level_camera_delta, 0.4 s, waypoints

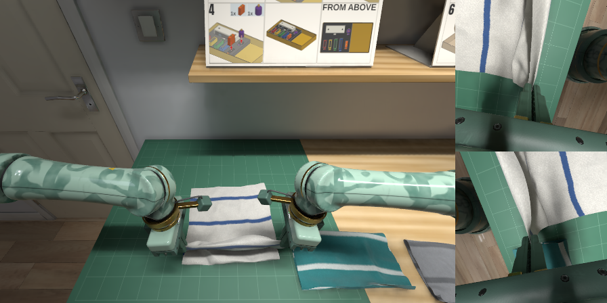R 141 484 197, -13 99 -6, 6 7 100, 2. L -111 485 185, 13 99 -8, 0 -8 -100, 2. Base. Head 0 43. Camera 1369, 0 68 73, 100 0 0

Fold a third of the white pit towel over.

R496501450487495506501 L495501447486499495501 B500500500 E500500
